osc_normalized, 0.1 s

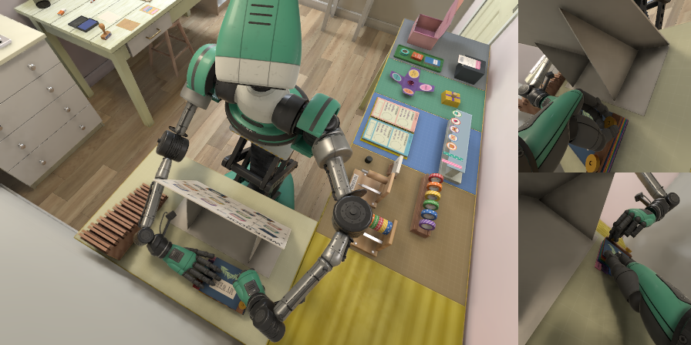R 567 86 774, -6 38 -92, -9 92 38, 30, tips 55 104 75, 27 143 97, 5 153 102, -17 145 97, -40 123 85. L 527 276 847, -1 -5 -100, 53 85 -4, 10, tips 26 -34 123, 22 -65 126, 5 -53 122, -10 -42 56, -22 -42 51. Base. Camera 620 309 1739, -44 -23 -87, -54 84 5

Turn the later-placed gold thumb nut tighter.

[0.000, 0.000, 0.000, 0.000, 0.000, 0.000, 0.69, 0.000, 0.000, 0.000, 0.000, 0.000, 0.000, 0.000, 0.000, 0.000, 0.000, 0.000, 0.000, 0.000, 0.000, 0.000, -0.008, 0.015, -0.006, 0.000, 0.000, 0.070, 1.00, 0.031, 0.078, 0.026, -0.016, -0.068, 0.020, -0.005, -0.013, 0.007, 0.000, 0.010, 0.008, -0.002, 0.006, 0.001, 0.000, 0.000, 0.000]
